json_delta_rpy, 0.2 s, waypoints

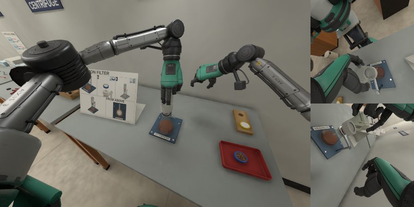R 656 -53 220, 50 1 -87, -2 100 0, 40, tips 15 9 124, 15 84 125, 6 44 74, -10 40 66, -21 39 60. L 511 92 242, 26 2 -97, 95 16 26, 58, tips 14 -11 124, 24 -83 125, 6 -84 126, -10 -43 56, -22 -41 51. Base. Camera 152 26 501, 72 24 -64, 28 -96 -4

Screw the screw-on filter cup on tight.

{"right": {"index": {"index_x": 0.1, "index_y": 0.6, "index_z": -0.1}, "middle": {"middle_x": 0.0, "middle_y": 0.0, "middle_z": -0.6}, "ring": {"ring_x": 0.0, "ring_y": 0.0, "ring_z": -0.1}, "little": {"little_x": 0.3, "little_y": -0.1, "little_z": 0.0}}, "left": {"position": {"x": 0.1, "y": 0.1, "z": 0.1}, "rotation": {"roll": -0.1, "pitch": 0.3, "yaw": 11.4}, "grip": 0.69, "thumb": {"thumb_x": 0.0, "thumb_y": 5.5, "thumb_z": 0.0}, "index": {"index_x": 0.0, "index_y": -5.5, "index_z": 0.0}, "middle": {"middle_x": 0.0, "middle_y": -5.5, "middle_z": 0.0}, "ring": {"ring_x": -0.1, "ring_y": -0.1, "ring_z": 1.4}, "little": {"little_x": 0.7, "little_y": 1.0, "little_z": 1.0}}, "base": {"forward": 0.1, "left": 0.1, "turn_left": 0.0}}
